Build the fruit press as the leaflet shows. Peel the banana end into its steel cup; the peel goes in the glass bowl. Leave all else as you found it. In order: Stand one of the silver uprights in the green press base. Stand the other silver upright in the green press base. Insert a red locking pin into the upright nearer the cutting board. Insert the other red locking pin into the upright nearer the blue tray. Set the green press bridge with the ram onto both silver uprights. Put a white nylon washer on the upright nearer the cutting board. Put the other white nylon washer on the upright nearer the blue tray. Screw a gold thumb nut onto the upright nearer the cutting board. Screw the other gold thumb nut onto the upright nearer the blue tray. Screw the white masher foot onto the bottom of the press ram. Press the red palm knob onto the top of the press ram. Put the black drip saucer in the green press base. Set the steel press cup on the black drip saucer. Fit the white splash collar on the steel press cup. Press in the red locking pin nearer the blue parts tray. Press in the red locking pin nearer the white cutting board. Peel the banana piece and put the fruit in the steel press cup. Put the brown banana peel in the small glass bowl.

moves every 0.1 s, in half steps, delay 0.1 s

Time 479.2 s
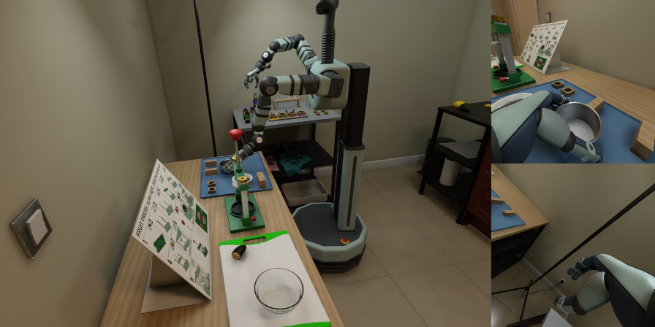C527 R502592706493599490401492489040t512513604i520566605m506566605r492534555e583536756 L464661570424561521527501596080t514508604i518412605m504417605r490418602e522568581

Lt499478503i499513503r500504500
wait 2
Lr500505500
L502494500
L502484500
L502472500t499478503r501503501e504472503
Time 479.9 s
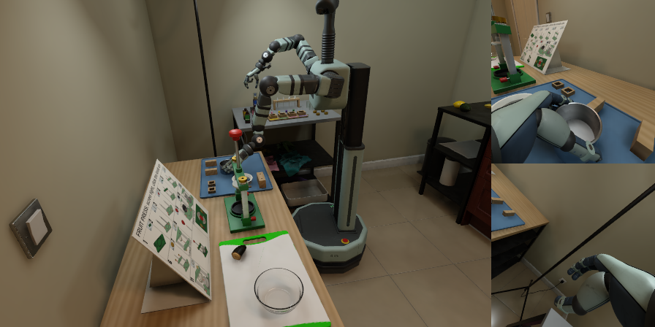C527 R501592706493599490401492489040t512513604i520566605m506566605r492534555e583536756 L464660570424561521527500596079t513508604i518413605m504418605r489420602e522566581

L502460500e505462505
L512456490i499505501m500510500r501505501
L525450469500498500500t500481502i499500500m501517499r501508501
L542458448i499498499m501518499
L558470428500496500500
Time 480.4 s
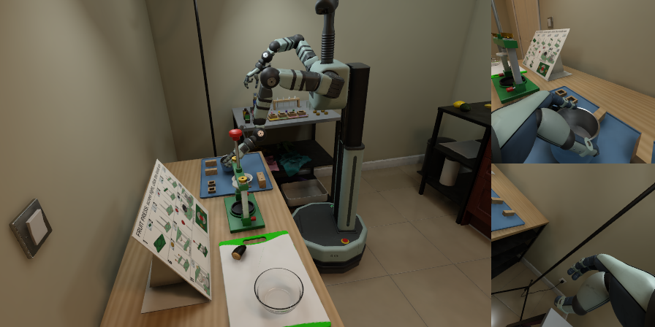C527 R502592706493599490401492489040t512513604i520566605m506566605r492534555e583536756 L470649563424562520526500597069t513503605i517426608m502416605r489418602e525555577

L566482415500494500500
L562486408500494500500i500497499
L557488407500494500500e517476468
L555488407e513480484
L553490407500496500500e507486493
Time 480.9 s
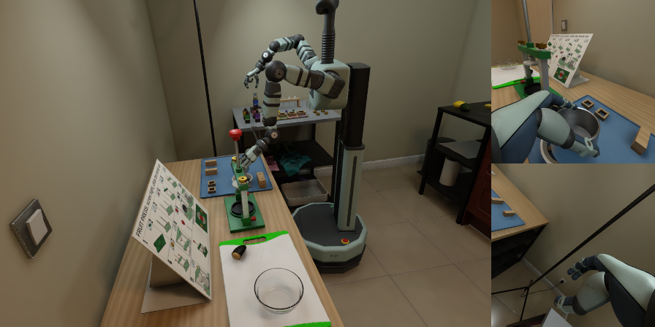C527 R502592706493599490401492489040t512513604i520566605m506566605r492534555e583536756 L485646540423562516521500598069t513503605i517426608m502416605r489418603e529549567

L551490407500494498500e500502502
L547490402500494500500e491518507
L543490401502494500500t499481502i499496499m502517499
L539490401502494500500
L538492399
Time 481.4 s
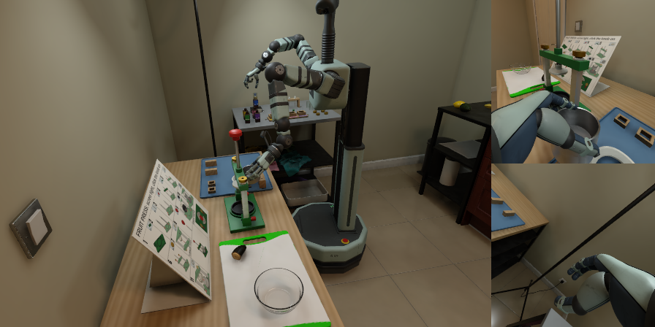C527 R502592706493599490401492489040t512513604i520566605m506566605r492534555e583536756 L496644517423562513516500599069t513503605i517426608m502416605r489418603e528553566

L536494398500496500500e502544462
L534494396500494500500e509540453
L528494399500494500500e516534446
L523498402500494500500e523528445
L509510425t498481502i499495499
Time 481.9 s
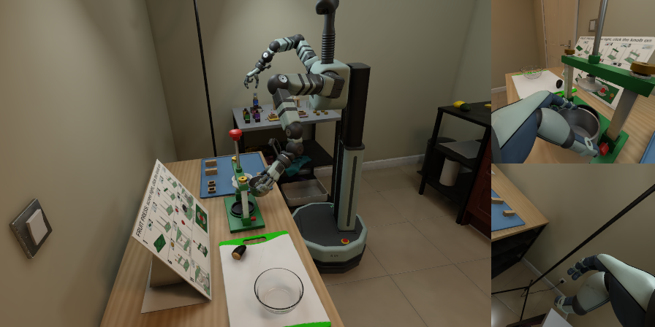C527 R502592706493599490401492489040t512513604i520566605m506566605r492534555e583536756 L504644488422562509511500599069t513503605i517426608m502416605r489418603e531563553

L496530457
L490532486500498500500
L492516499
hold
hold
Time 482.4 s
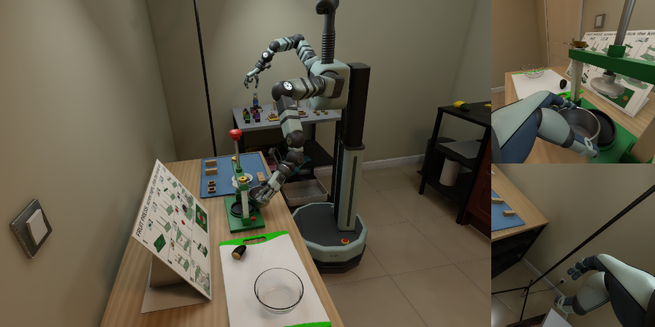C527 R502592706493599490401492489040t512513604i520566605m506566605r492534555e583536756 L502649484422562508510500599070t512503605i517424608m502416605r489418603e533568548

hold
Lm503518500
hold
hold
L495494503489500508500
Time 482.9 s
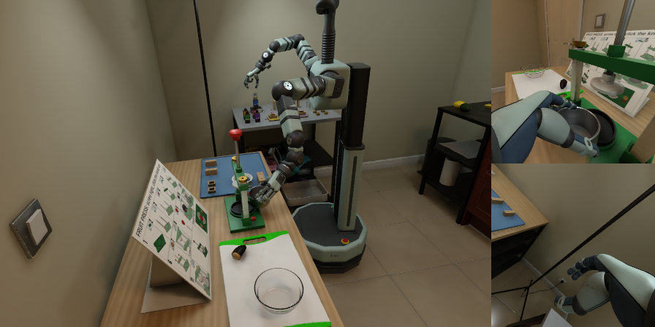C527 R502592706493599490401492489040t512513604i520566605m506566605r492534555e583536756 L502649484422562508510500599070t512503605i517424608m503415606r489418603e533567548

L485490504477500517500
L470492499475500518500
L458494498482500513500
L452498495
L455500493
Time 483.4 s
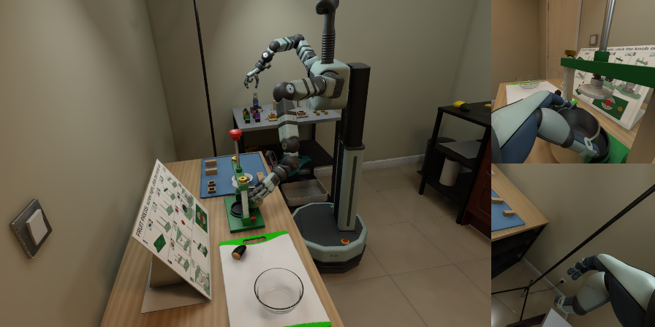C527 R502592706493599491401492489040t512513604i520566605m506566605r492534555e583536756 L493649483416554499510516598071t512503605i517424608m503415606r489418603e535569546

L460502494
L468502497
L482498499
hold
hold
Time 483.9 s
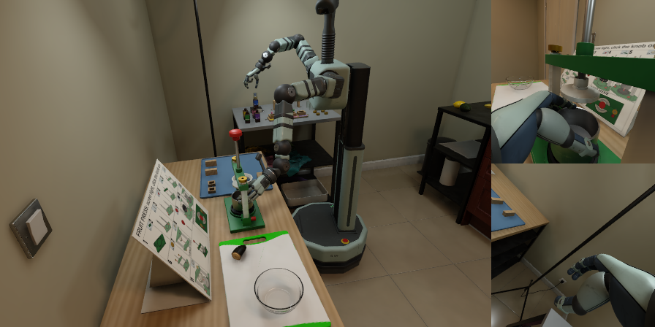C527 R502592706493599491401492489040t512513604i520566605m506566605r492534555e583536756 L486650482416554499510516598071t512503605i517424608m503415606r489418603e536570545

hold
L502496502t499482502i500498499m501519499r501509501
hold
hold
hold
hold
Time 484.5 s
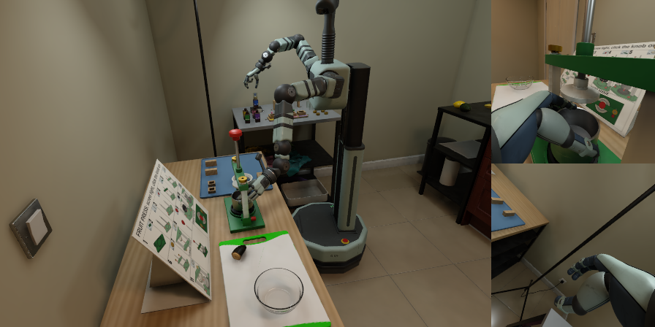C527 R502592706493599491401492489040t512513604i520566605m506566605r492534555e583536756 L486650482416554499510516598070t512503605i517425608m503416606r489418603e536570545

hold
L503494505
hold
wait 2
L502498502500500502500
L502500502501500506500
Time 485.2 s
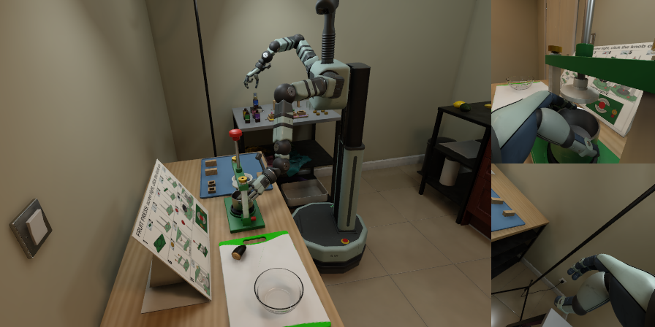C527 R502592706493599491401492489040t512513604i520566605m506566605r492534555e583536756 L486650482416554499510516598070t512503605i517425608m503416606r489418603e536570545

L502504500501500508500
L502506500501500506500
L504508501
L504506503
L504506503
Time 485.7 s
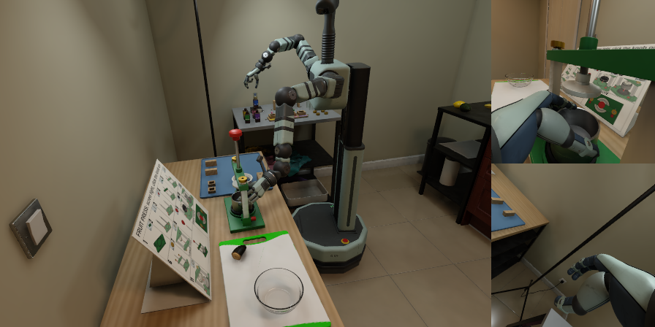C527 R502592706493599491401492489040t512513604i520566605m506566605r492534555e583536756 L485652482413550500509516598070t512503605i517425608m503416606r489418603e536573544

L502506502
L502508500
L502508500
L504508503
L504506503t500482502r501508501
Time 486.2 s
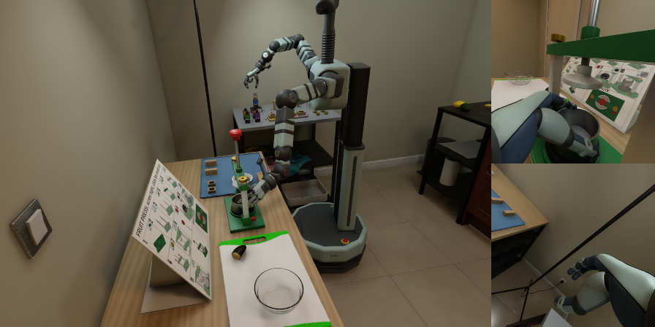C527 R502592706493599491401492489040t512513604i520566605m506566605r492534555e583536756 L485655482413550500509516598070t512503605i517425608m503416606r489418603e537576543

L504508503
L502496500500500500500
L502496500
hold
hold
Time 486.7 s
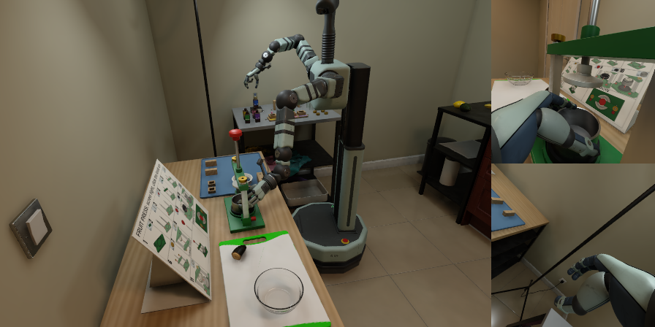C527 R502592706493599491401492489040t512513604i520566605m506566605r492534555e583536756 L485655482413550499509517598070t513503605i517425608m503416606r490418603e537576543

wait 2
L502498502502500500500t498485502m501516500r500506501
Lt499494501i500499500m501507500r500502500
Lt501500500m500499500r501500500
Lt501500500r500499500
Lt501500500i500499500
Lt500501500i500498500m500499500r500499500
Lt500502499i500496499m500498500r500498500
Lt500507497i500489496m500494498r500492499
Lt500508496i500482493m500494497r500491498
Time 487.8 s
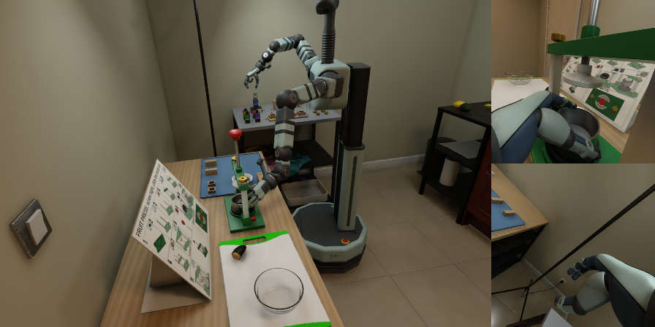C527 R502592706493599490401492489040t512513604i520566605m506566605r492534555e583536756 L485655482413550500509516598075t513506604i518424608m503412606r489415603e537576543

Lt499507497i499479490m500495498
Li500485493r500497498
Li500496498
Li500502501r500499499
hold
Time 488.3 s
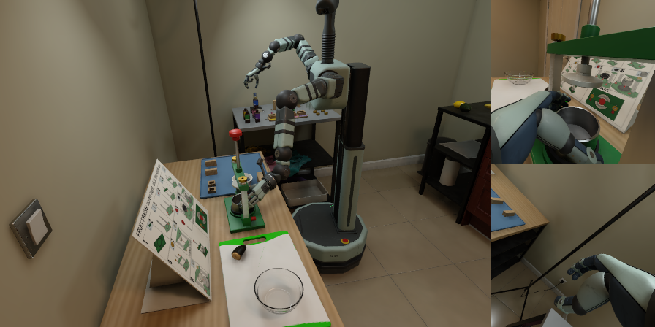C527 R502592706493599491401492489040t512513604i520566605m506566605r492534555e583536756 L485655482413550500509516598080t512514601i517405601m503406603r489406600e537576543

Li500502501
hold
L504498501
L512492500
L523484497
L531478497
